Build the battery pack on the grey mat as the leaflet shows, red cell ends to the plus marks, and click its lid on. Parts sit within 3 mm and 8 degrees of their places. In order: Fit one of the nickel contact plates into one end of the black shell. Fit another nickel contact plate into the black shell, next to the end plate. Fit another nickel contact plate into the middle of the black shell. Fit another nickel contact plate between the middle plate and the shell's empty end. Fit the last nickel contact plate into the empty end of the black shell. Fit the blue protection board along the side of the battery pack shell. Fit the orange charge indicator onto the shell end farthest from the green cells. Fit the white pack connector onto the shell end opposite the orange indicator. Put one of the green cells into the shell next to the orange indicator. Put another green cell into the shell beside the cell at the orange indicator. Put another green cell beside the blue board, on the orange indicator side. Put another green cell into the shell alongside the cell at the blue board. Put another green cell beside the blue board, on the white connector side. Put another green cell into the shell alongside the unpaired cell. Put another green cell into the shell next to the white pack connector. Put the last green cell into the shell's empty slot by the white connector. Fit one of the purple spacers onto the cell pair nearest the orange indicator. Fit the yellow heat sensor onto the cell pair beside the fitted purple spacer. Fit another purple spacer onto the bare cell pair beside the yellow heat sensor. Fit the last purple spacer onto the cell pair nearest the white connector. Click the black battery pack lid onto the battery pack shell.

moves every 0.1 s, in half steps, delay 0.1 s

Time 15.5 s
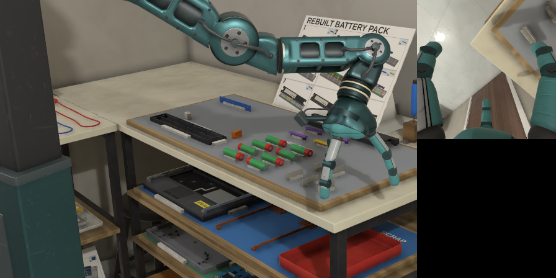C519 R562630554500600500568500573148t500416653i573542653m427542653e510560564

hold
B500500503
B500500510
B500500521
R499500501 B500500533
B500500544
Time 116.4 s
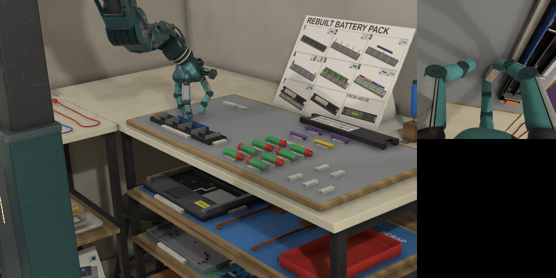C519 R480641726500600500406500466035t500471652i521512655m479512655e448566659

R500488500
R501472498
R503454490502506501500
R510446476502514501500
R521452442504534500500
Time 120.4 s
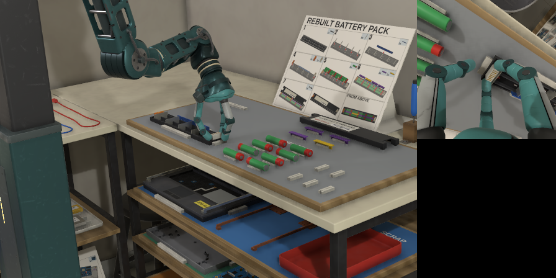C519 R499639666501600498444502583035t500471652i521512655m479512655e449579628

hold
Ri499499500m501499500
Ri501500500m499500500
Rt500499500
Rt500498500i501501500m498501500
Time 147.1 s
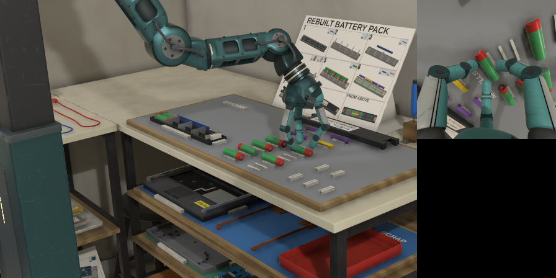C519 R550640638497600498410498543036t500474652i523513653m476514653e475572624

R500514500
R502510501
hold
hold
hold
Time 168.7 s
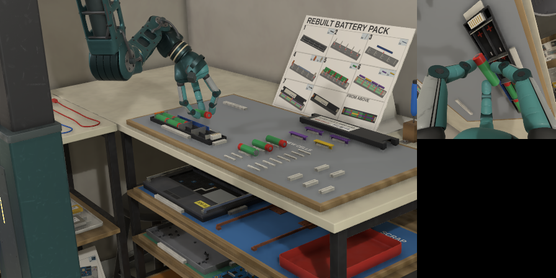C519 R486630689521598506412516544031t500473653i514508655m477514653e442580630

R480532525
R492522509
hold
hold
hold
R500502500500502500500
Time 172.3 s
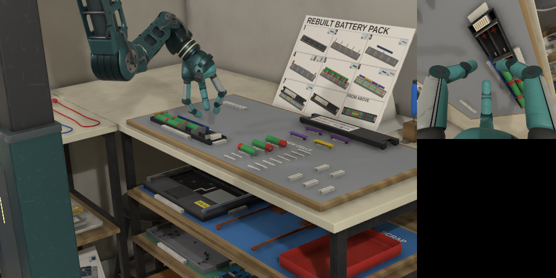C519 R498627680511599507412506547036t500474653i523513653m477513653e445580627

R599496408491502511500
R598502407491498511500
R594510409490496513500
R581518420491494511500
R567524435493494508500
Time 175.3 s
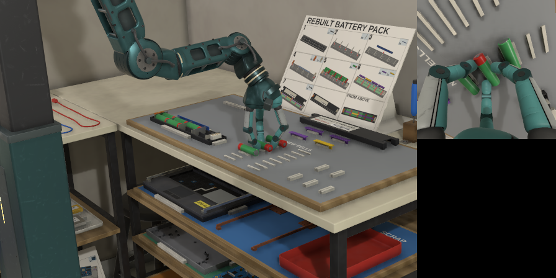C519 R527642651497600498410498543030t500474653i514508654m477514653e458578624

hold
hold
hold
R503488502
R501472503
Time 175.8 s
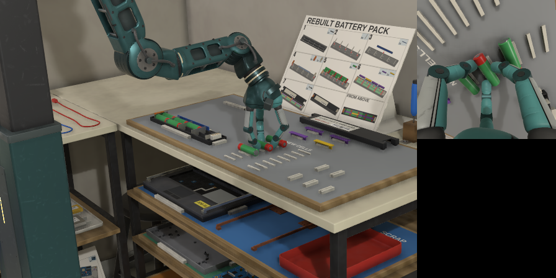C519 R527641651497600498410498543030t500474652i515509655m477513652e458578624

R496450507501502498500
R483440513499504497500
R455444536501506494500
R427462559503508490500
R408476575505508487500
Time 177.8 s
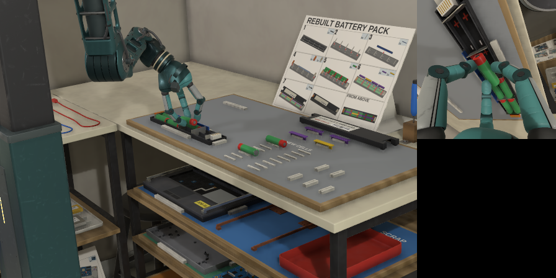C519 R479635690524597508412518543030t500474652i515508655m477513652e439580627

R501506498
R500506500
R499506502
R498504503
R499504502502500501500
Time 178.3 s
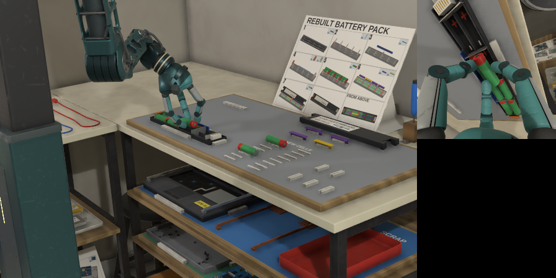C519 R479636690523597509411518543030t500474652i515508655m477513652e439580627

R500504500503500502500
R502506497507500504500
R503508495510500506500
hold
hold
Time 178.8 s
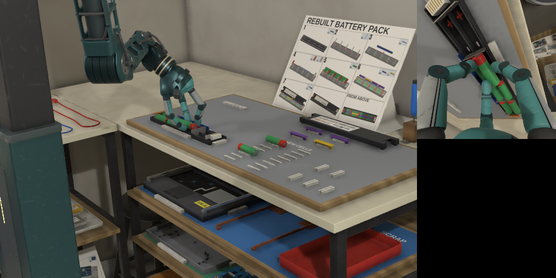C519 R479638689520597514411512544030t500474652i515508655m477513652e439581625

hold
Ri493496497
Rt500501500i498499499m501500500
Rt500499500i501500500m499500500
Rt500498500i501501500m499501500
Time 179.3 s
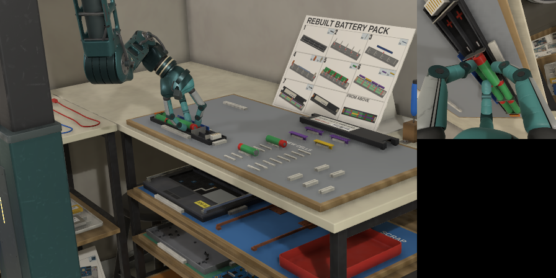C519 R479638690520597514411512544031t500474653i516509656m477513652e439581625

Rt500497500i501501500m498501500
Ri503502499m498501500
R500502500t500501500i505503498m499500500
R500498500t500502500i507504498m501499500
R500482500t500503500i505503498m503499500
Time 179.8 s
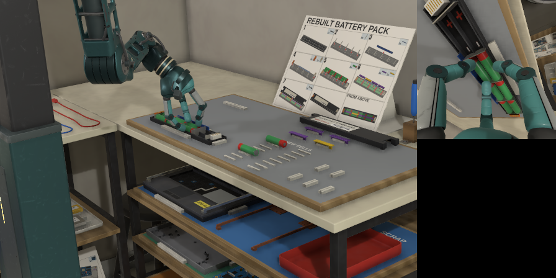C519 R479638690520597514411512544037t500472653i520512654m475514652e439581625

R504466498
R523458488498502503500
R548460475496506507500
R576466462496510511500
R597476451493512512500
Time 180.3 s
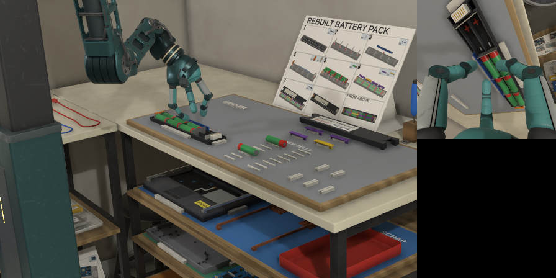C519 R488629685516598511412509547036t500474652i523513652m477513652e441581625

R610486445493510512500
R611492443493506512500
R610498440491502511500
R610502438491498511500
R607508438491494511500
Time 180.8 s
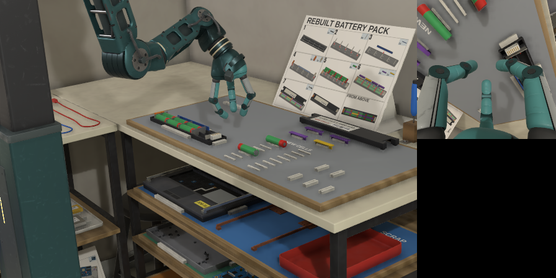C519 R516627670505600504413502550036t500474653i523513652m477513652e453578628

R602512442492490509500
R586518449493490508500
R569524460494490506500
R543530475
R521530489498496499500
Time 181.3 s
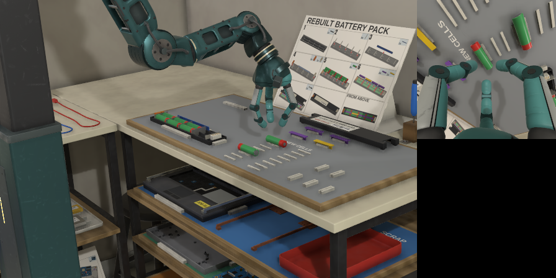C519 R536632658497600499410497543036t500474653i523513652m477513652e466574630

R504520498
R500506500
hold
R502500501500500500500
hold
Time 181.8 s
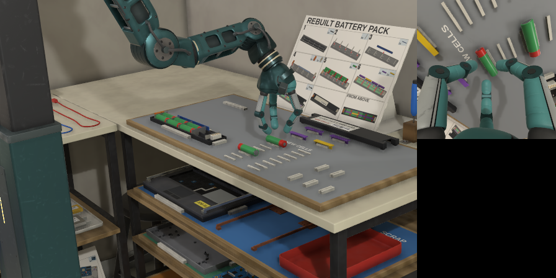C519 R537635657497600498410498543036t500474653i523513652m477513652e467574630

hold
R500508500
R500516500500502500500
R500522500
R500524500
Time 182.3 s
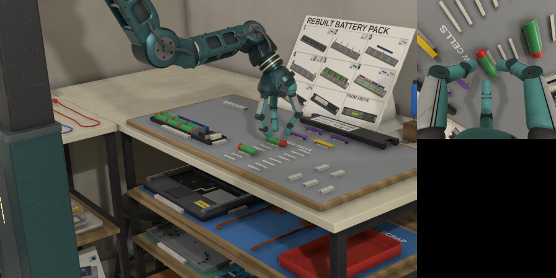C519 R537637657497600498410498543036t500474653i523513652m477513652e467574630

R500524500
R500520500
R500514500
R498510499
hold
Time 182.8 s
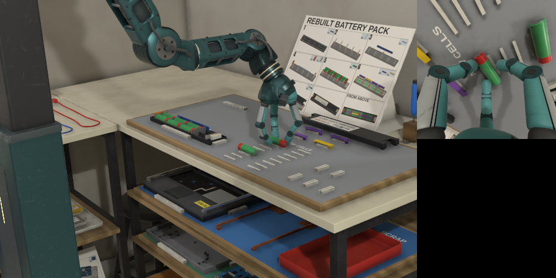C519 R537642657497600498410498543036t500474653i523513652m477513652e468573631

hold
hold
Ri499499500
Ri492495501
hold
Ri490495500
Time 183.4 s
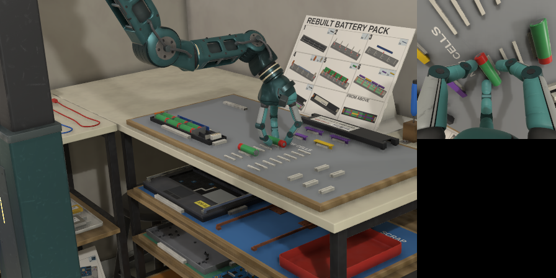C519 R537642657497600498410498543033t500474653i520511653m477513652e468573631

Ri489493498
Ri488493497
Ri487492496
R503502502
Rm501500500
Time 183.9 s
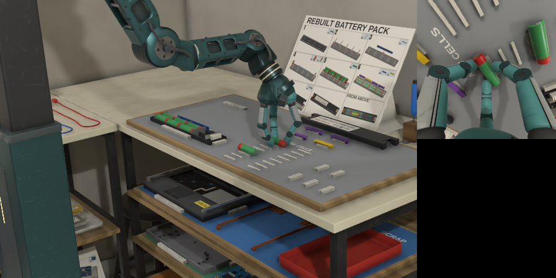C519 R536642657497600498410498543030t500474653i515509655m477513653e468573631

hold
Rm502500500
hold
hold
R503490502
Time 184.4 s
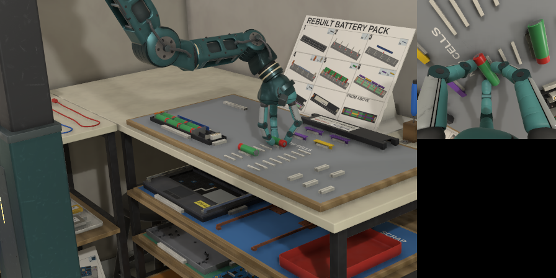C519 R536642657497600498410498543030t500473653i514508655m477513653e468573631

R501474503
R497452505
R484438507499502497500
R451442524502506492500
R416458543505510487500
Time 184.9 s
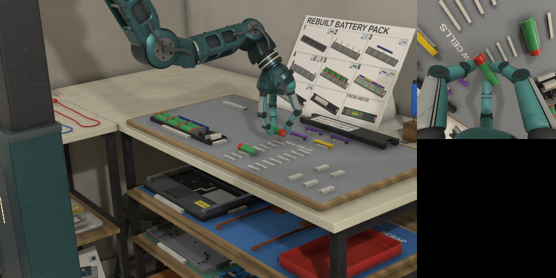C519 R535631658499600498410500544030t500473653i514508656m477513653e463575630

R391476554506508483500
R384488557506506483500
R383502556506500483500
R391510554505494484500
R403520545504490486500
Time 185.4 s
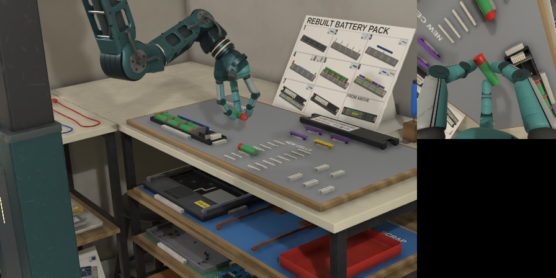C519 R507627672515599503413511548030t500473653i514508656m477513653e445580624

R423526535504490489500
R450532521502494492500
R475534511
R491524504
R499510502502498501500
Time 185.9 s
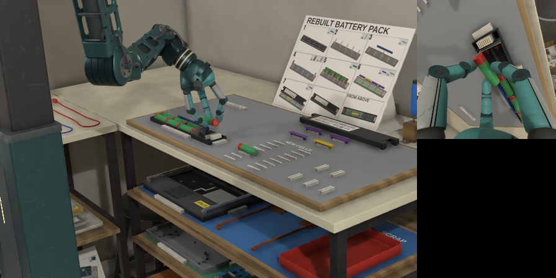C519 R493634678522597506412518544030t500473653i514508656m477513653e441581621

R499500502
hold
hold
R500502500
R501504498
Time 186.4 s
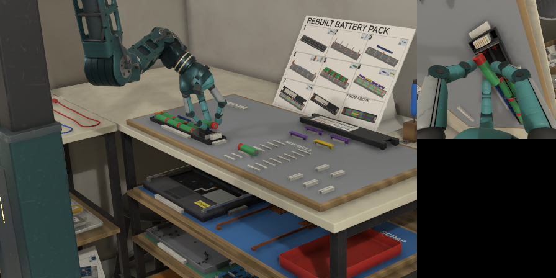C519 R493635679522597507411517543030t500473653i514508656m477513653e440581621

R501506498502500501500
R501506498
R499504502
R498504503
R499504502
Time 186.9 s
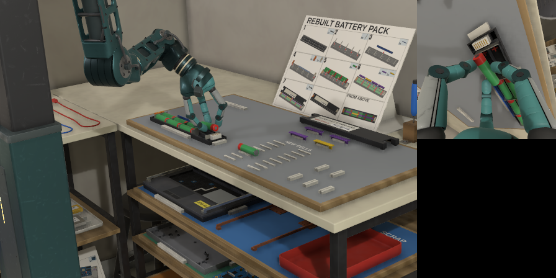C519 R493636679522597508411516543030t500473653i514508656m477513653e440581621

R501506498502500504500
R502506497508500507500
R502506497510500506500
R500504496507500504500
hold
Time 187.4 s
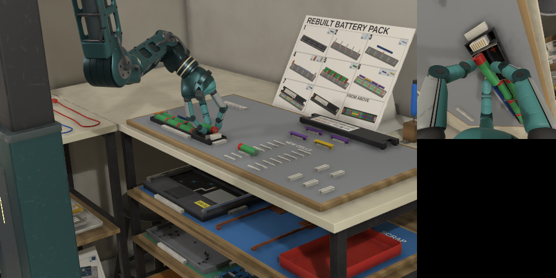C519 R493638679518598512411511544030t500473653i514508656m477513653e440581619

R500500500
hold
Ri492495497
Ri497498499m501500500
Rt500499500i501500500m499500500
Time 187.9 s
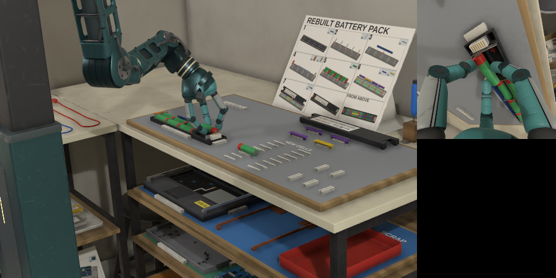C519 R493638679517598513411510544030t500473653i515509656m477513653e440581619

Rt500498500m499501500
Rt500497500i501501499m498501500
Rt500497500i503502499m497502500
Rt500499500i505503498m499501500
R500498500t500502500i508505498m501499500
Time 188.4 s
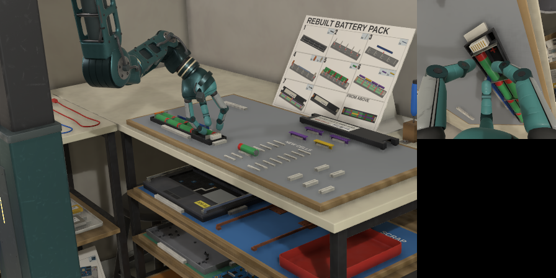C519 R493638678518598513411510544036t500470653i517510655m474515653e440581619

R500482500t500504500i506503498m503498500
R502464497i503502499
R518454478498502503500m502499499
R537454454495504509500
R557466429492504514500
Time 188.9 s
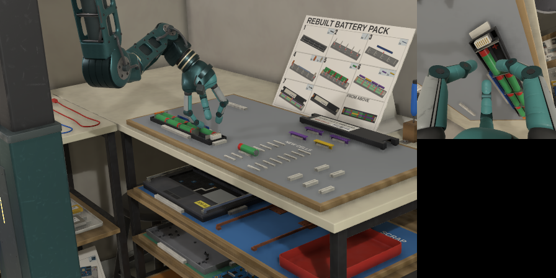C519 R495630676516598512411509545036t500474653i523513653m477513653e440582618

R570480411488504516500
R576496401487502518500
R574506404488500516500
R565516415487498513500
R550526432489496510500
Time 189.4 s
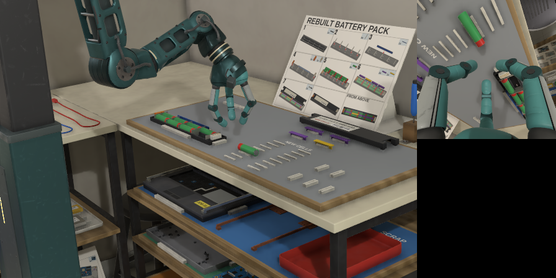C519 R513628653501600502411500546036t500474653i523513653m478513652e446581618

R530532457494496506500
R514534480496498502500
R504522493
hold
hold
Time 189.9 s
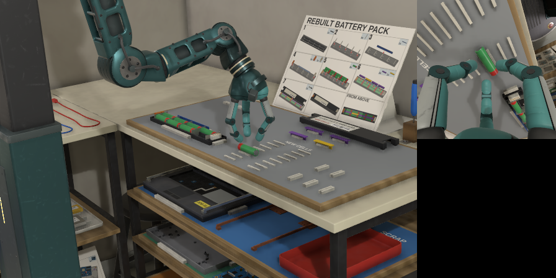C519 R518635644497600498410498544036t500474653i523513653m478513652e448581618

hold
R500508500
R500518500
R500524500
R500526500
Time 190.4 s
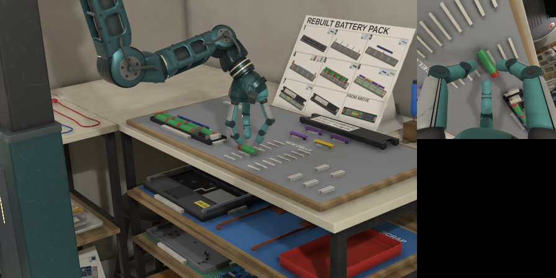C519 R518637644497600498410498544036t500474653i523513653m478513652e448581618

R500522500
R500520500
R500514500
R500508500
R500504500
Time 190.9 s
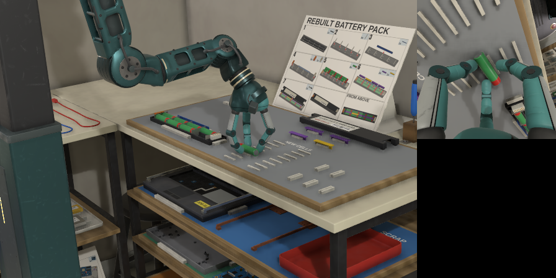C519 R518642644497600498410498544036t500474653i523513653m478513652e448581618

hold
hold
hold
Ri491495500
hold
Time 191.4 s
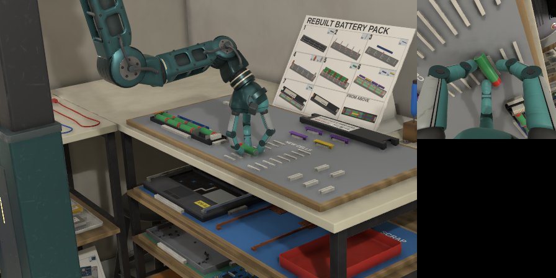C519 R518642644497600498410498544036t500474653i523513653m478513652e448581618

Ri490494499
Ri489494498
Ri489494498
Ri488493497
Ri487493495
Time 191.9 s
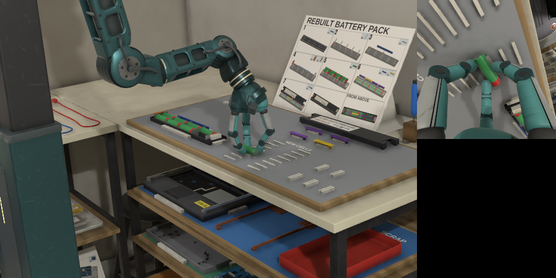C519 R518642644497600498410498544030t500473653i515509655m477513652e448581618

Ri488493495
Rt500501499m501499500
hold
hold
R502488504
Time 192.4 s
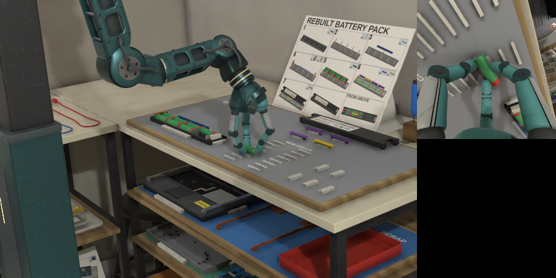C519 R518642644497600498410498544030t500473652i515508655m477513653e448581618

R502468504
R495446509501508498500
R482434515501522498500
R465444531504548493500
R452462546507570488500
